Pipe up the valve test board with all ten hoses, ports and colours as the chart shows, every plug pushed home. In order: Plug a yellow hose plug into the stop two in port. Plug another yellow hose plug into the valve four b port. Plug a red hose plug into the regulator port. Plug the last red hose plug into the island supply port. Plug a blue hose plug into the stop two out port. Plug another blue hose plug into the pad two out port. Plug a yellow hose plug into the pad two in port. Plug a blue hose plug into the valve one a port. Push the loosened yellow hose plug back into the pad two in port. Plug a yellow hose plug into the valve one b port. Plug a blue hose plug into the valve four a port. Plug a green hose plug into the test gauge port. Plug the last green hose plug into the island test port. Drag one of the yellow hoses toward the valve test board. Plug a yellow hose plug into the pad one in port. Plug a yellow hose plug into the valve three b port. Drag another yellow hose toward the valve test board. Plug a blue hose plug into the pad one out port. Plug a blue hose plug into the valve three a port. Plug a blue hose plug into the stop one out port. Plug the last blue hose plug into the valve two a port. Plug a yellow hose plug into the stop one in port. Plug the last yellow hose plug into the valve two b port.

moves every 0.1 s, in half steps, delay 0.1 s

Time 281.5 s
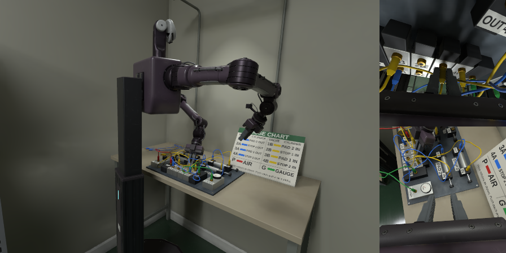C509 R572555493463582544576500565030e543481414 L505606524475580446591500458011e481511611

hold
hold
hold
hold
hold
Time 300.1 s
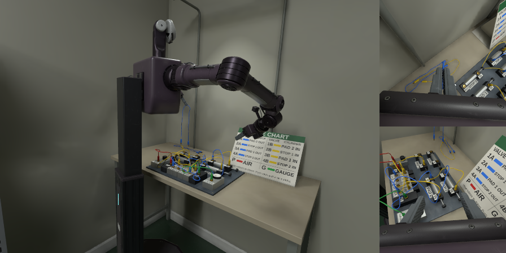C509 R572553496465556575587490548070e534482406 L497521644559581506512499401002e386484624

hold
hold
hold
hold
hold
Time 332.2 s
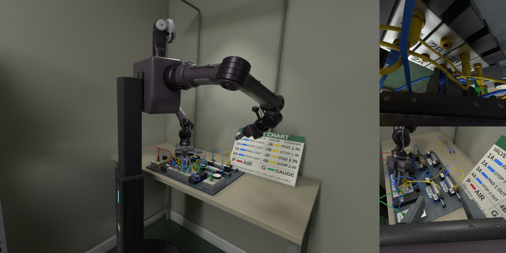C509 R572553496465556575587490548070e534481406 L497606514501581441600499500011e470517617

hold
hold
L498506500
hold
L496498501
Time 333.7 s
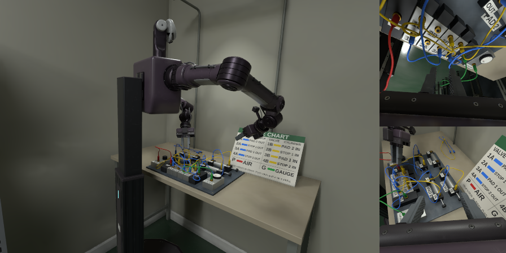C509 R572553495465556575587490548070e534481406 L499579528505583445598486488026e465499629

L517490617514540463500
L518498623514540465500e430450527
L518500623516540465500
L518500623518540464500
L516500621520540466500
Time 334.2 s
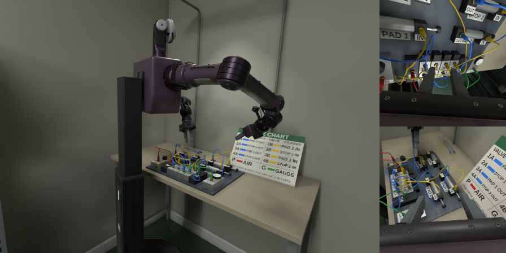C509 R572553496465556575587490548070e534481406 L504577558514587452580461454029e444485638

L518500623521540468500
L518500623521542470500
L519500625523542469500
L519500625525542469500
L516500623525540471500e478482500
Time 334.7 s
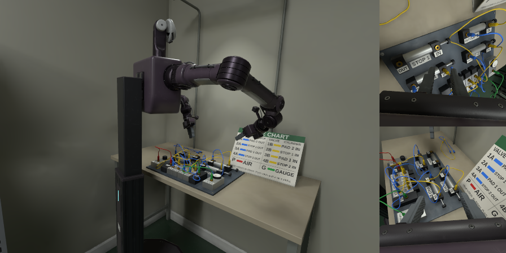C509 R572553496465556575587491548070e534481406 L510577595526589463538455419029e429480639

L518498621526540473500e489490498
L520498622528542475500e492504501
L516506619528542475500
L517514615528542475500
L515536603531540478500
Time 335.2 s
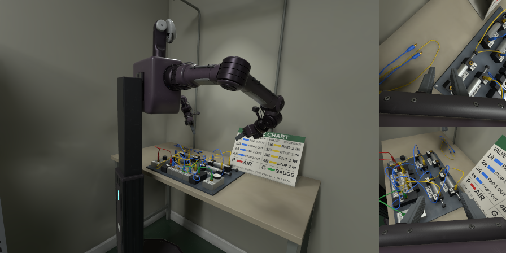C509 R572553496465556575587491548070e534481406 L515578629536589473492474404029e424479639

L514556585531538480500e531526502
L508564564527534483500
L504556544520526486500
L502532522511514492500
L499510504506504497500
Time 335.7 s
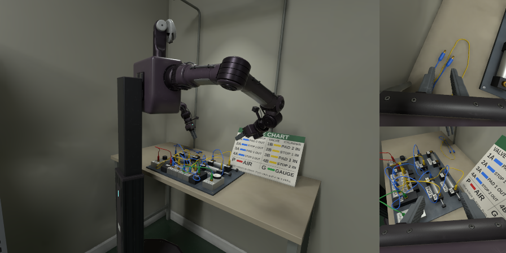C509 R572553496465556575587491548070e533481406 L518591647542589481462498407029e430484639

hold
hold
hold
hold
L500500498
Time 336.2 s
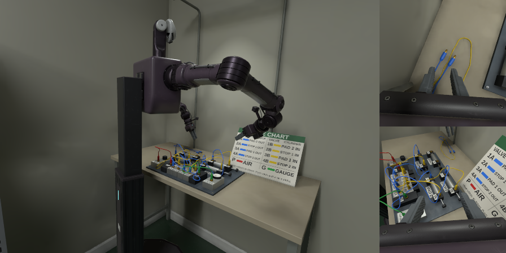C509 R572553496465556575587490548070e533481406 L518593648543588482460501408029e431485639

hold
hold
hold
L505512495495502493495
L517530491490504481500
L528548489485506472500
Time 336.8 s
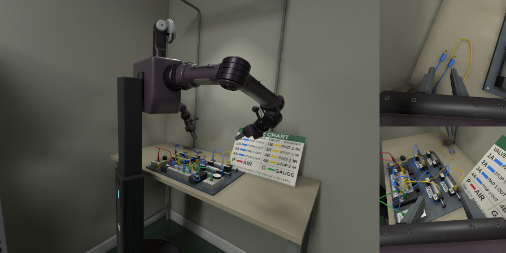C509 R572553496465556575587490548070e533481406 L519594647545587481460500408029e431486639

L536560487481506463500
L538566485480508459500
L534562484483508460500
L524556485487504472500
L514548487493502485500
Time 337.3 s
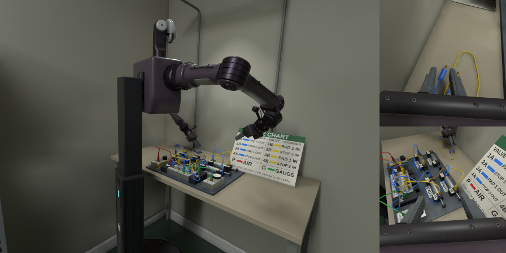C509 R572553496465556575587491548070e533481406 L529610644567565464453499412024e439507634

L509534492499500492500
L503522495
L500512498
L500506500
L498506500
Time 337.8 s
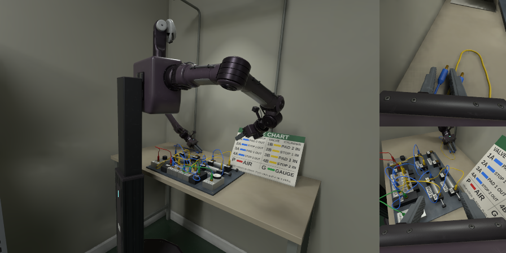C509 R572553496465556575587490548070e533481406 L531619642571558461452500412024e444519627

hold
hold
L498506500500500502475
hold
hold
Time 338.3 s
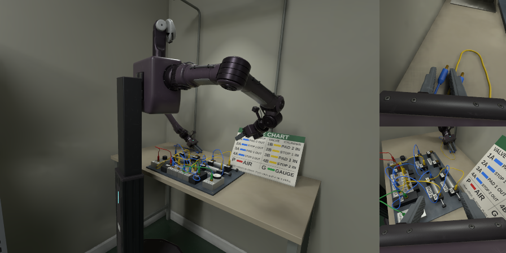C509 R572553496465556575587490548070e534481406 L531619642571558461452499412025e445519626

hold
hold
hold
hold
hold
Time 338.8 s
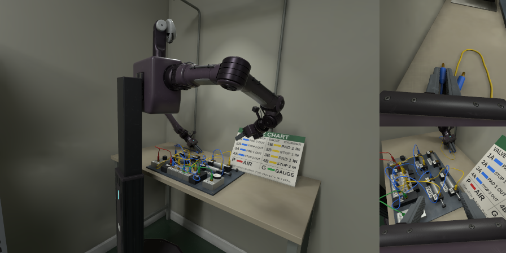C509 R572553496465556575587491548070e534481406 L532619642571558461452500412011e445519626

L497496496
L497486496
L496466499
L491448498498498500500
L479432494492494501500
L461420489483490507500
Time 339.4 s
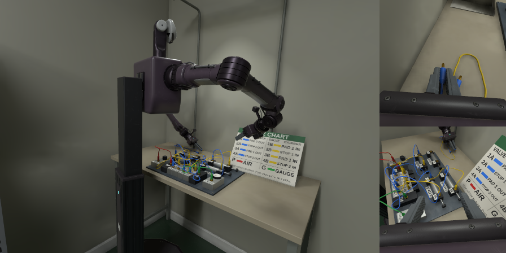C509 R572553496465556575587491548070e533481406 L531615642571559462453499412011e441513631

L448410495474484513500
L445402508469476518500
L444396516466472523500
L444398518462470527500
L443404510457470532500
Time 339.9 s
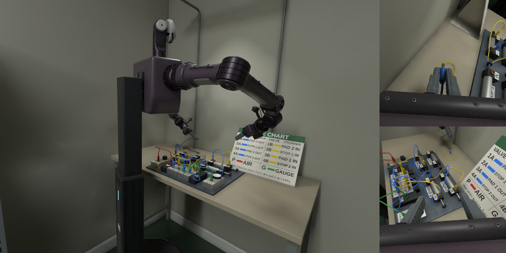C509 R572553496465556575587490548070e533481406 L518588643571559461473472408011e419493637

L441410501452472539500
L445422486451474544500
L453438468451476545500
L461452452452480547500
L467462443453484553500
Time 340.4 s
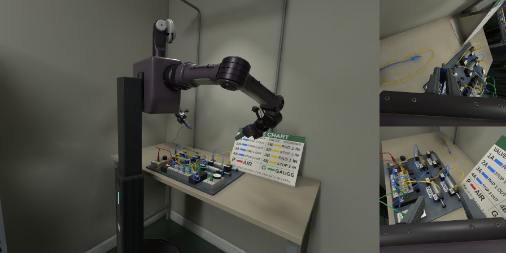C509 R572553496465556575587490548070e534481406 L504566641559565452514434426011e404484634

L472472436456486559500
L478480433463488564500e552490515
L483492432472490568500
L492504436482490570500
L497526440493492570500
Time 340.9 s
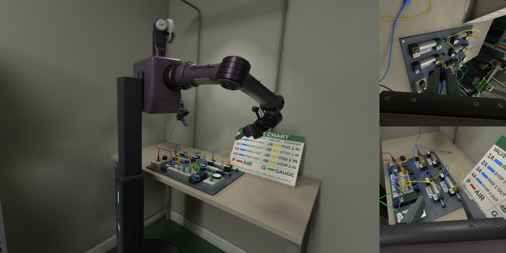C509 R572553496465556575587490548070e534481406 L497560624529569434562434457011e413482637

L503546440504496568500e616500511
L502570447516498564500e624502502
L496592454522498555500e617516493
L490600465522500541500e599528484
L488594478517502525500e576532480
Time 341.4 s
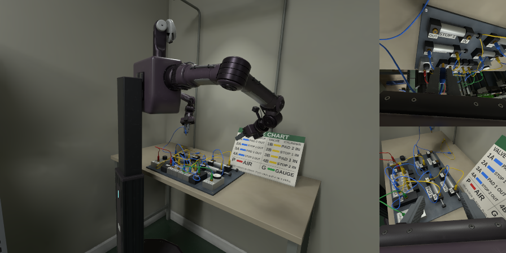C509 R572553496465556575587491548070e534481406 L497576609486578440590485460011e442483638

L490580490510500512500e550532483
L493568497
L496552499
L498536500
L498522500
